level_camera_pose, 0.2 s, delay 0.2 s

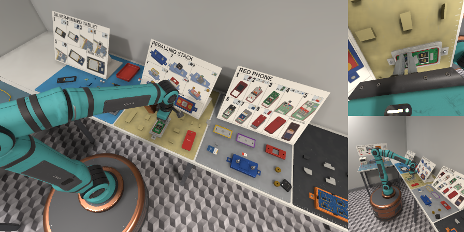R -2 751 487, 0 100 0, -40 0 -92, 9. Camera 780, 5 82 57, 100 -6 0
R499688372500600500460500408009

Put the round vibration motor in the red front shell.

R500687372500600500460500408024
